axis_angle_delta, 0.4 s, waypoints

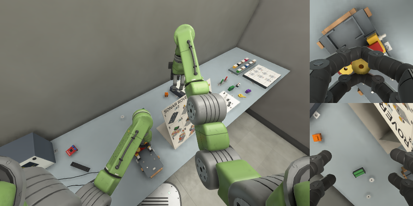R 622 -120 1118, 0 0 -100, -100 -1 0, 74, tips 18 -45 146, 18 45 147, -18 45 147, -18 -45 147. L 355 68 910, 0 7 -100, 1 -100 -7, 0, tips 19 3 146, 18 -4 146, -18 -3 145, -18 4 145. Base. Head 0 52. Camera 109 0 1590, 62 0 -79, 0 -100 0

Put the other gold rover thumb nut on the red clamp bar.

right position: 0.0 0.0 0.0; gripper: 7.4; thumb: 0.0 0.0 0.0; index: 0.0 0.0 0.0; middle: 0.0 0.0 0.0; ring: 0.0 0.0 0.0
left position: -0.1 -0.7 -0.1; rotation: 0.00 -0.12 -0.99 3.5; gripper: 0.0; thumb: 0.0 -0.9 -0.5; index: 0.0 1.4 -0.8; middle: 0.0 1.3 -0.6; ring: 0.0 -1.2 -0.6
base: 0.0 0.0 0.0
